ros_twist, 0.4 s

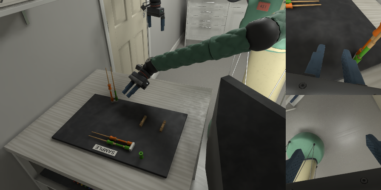R 511 -535 1099, 0 0 -100, 0 -100 0, 110. L 947 -303 906, 88 -4 -48, -5 -100 0, 31. Base. Camera 1372 388 1492, -49 -64 -60, -76 64 -6

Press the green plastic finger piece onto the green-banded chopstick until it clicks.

right_twist: {linear: {x: 0.000, y: 0.000, z: 0.000}, angular: {x: 0.00, y: 0.00, z: 0.00}}
right_gripper: {position: 0.110}
left_twist: {linear: {x: 0.060, y: 0.227, z: -0.008}, angular: {x: 0.00, y: 0.17, z: 0.21}}
left_gripper: {position: 0.031}
cmd_vel: {linear: {x: 0.000, y: 0.000}, angular: {z: 0.000}}
